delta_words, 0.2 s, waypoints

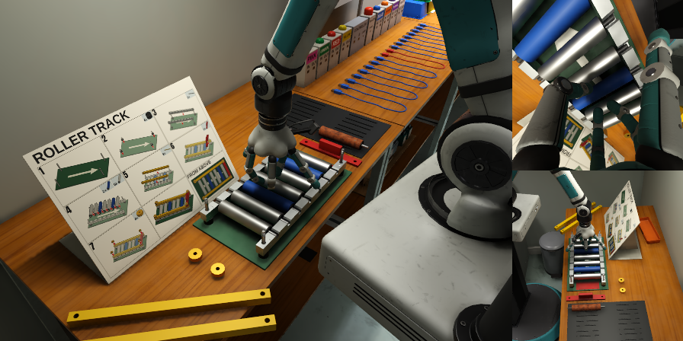R 31 574 688, 0 100 0, -60 0 -80, 34, tips 0 -26 146, 102 -33 138, 13 20 145, -14 21 146, -101 -33 139. Base. Camera 662, -1 63 78, 100 1 0

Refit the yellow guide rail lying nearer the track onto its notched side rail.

R left 8 near 10 cw 1 open 3t500499501i508498494m502501500r498501500l490497492 B500501500
